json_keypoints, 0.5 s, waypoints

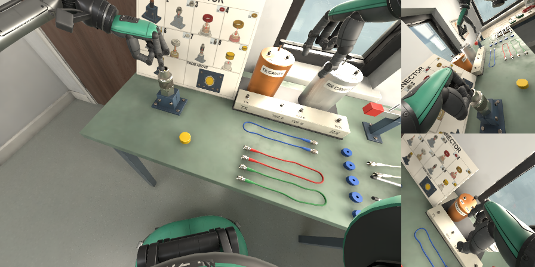R 455 -336 229, 1 1 -100, 100 -9 1, 45, tips 15 6 124, 15 87 125, 6 44 74, -10 40 66, -22 39 59. L 585 17 153, -13 -33 -94, 6 94 -34, 0, tips 21 -44 80, 17 -48 125, 6 -43 74, -10 -40 66, -22 -39 60. Base. Camera 182 -15 419, 52 -13 -84, -17 -98 4
{"right": {"points": [454.1, -336.6, 348.8, 422.9, -332.8, 228.6, 487.3, -338.4, 229.1], "thumb": [14.8, 6.0, 124.0], "index": [15.0, 87.3, 125.3], "middle": [6.5, 44.0, 73.7], "ring": [-9.8, 40.2, 65.9], "little": [-21.6, 38.7, 59.2]}, "left": {"points": [600.4, 56.6, 265.1, 585.9, 26.5, 149.4, 584.6, 7.7, 156.2], "thumb": [21.3, -44.2, 80.2], "index": [17.3, -47.8, 124.5], "middle": [6.2, -43.5, 74.5], "ring": [-9.7, -40.5, 66.5], "little": [-22.4, -38.7, 59.6]}, "base": [0.0, 0.0, 0.000]}

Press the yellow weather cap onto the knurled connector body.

{"right": {"points": [454.5, -336.6, 348.5, 423.3, -332.8, 228.3, 487.6, -338.4, 228.7], "thumb": [15.1, 6.3, 123.8], "index": [15.4, 87.7, 125.4], "middle": [6.5, 43.1, 73.2], "ring": [-9.8, 40.2, 66.1], "little": [-21.0, 38.8, 58.6]}, "left": {"points": [600.3, 53.5, 260.5, 585.7, 23.8, 144.7, 584.4, 5.0, 151.4], "thumb": [20.6, -44.3, 80.7], "index": [17.3, -47.6, 124.8], "middle": [6.2, -43.2, 74.5], "ring": [-9.7, -40.2, 66.6], "little": [-21.7, -38.9, 60.0]}, "base": [0.2, -0.1, 0.000]}
